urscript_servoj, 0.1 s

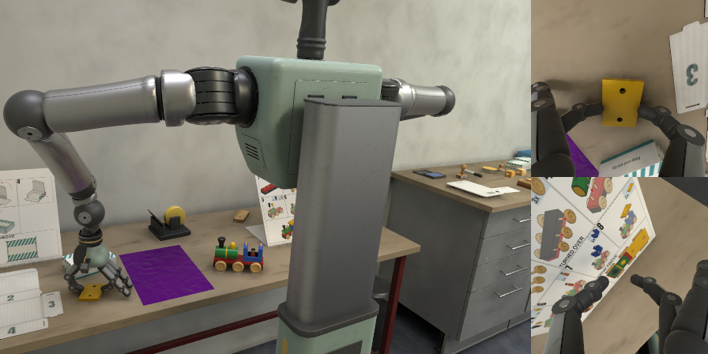R joints 97 84 -120 128 -62 -36 -95, 423 -438 191, 36 -21 -91, -72 -68 -13, 31, tips 0 -25 145, 23 102 129, 0 24 147, -23 103 129. L joints 73 70 -122 100 -44 -13 3, 363 441 11, 0 0 -100, 40 92 1, 44, tips 0 34 131, 23 -97 134, 0 -28 131, -23 -94 136. Torso joints 867. Base. Camera -735 571 669, 82 -50 -28, -50 -86 7
servoj([1.6977, 1.4714, -2.0963, 2.2331, -1.0763, -0.6332, -1.6548]) # right
rq_move(192) # right
set_thumb([0.000, -0.025, 0.145]) # right
set_index([0.023, 0.102, 0.129]) # right
set_middle([0.000, 0.024, 0.147]) # right
set_ring([-0.023, 0.103, 0.129]) # right
servoj([1.2803, 1.2295, -2.1257, 1.7510, -0.7599, -0.2340, 0.0443]) # left
rq_move(166) # left
set_thumb([0.000, 0.034, 0.131]) # left
set_index([0.023, -0.097, 0.134]) # left
set_middle([0.000, -0.028, 0.131]) # left
set_ring([-0.023, -0.094, 0.136]) # left
set_torso([0.867])
set_base([0.000, 0.000, 0.0000])

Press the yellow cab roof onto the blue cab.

servoj([1.6978, 1.4729, -2.0964, 2.2339, -1.0758, -0.6335, -1.6559]) # right
set_thumb([0.000, -0.025, 0.144]) # right
set_middle([0.000, 0.025, 0.147]) # right
servoj([1.3141, 1.2639, -2.1077, 1.8170, -0.8080, -0.2547, 0.0532]) # left
rq_move(196) # left
set_thumb([0.000, 0.030, 0.130]) # left
set_index([0.023, -0.098, 0.134]) # left
set_middle([0.000, -0.022, 0.129]) # left
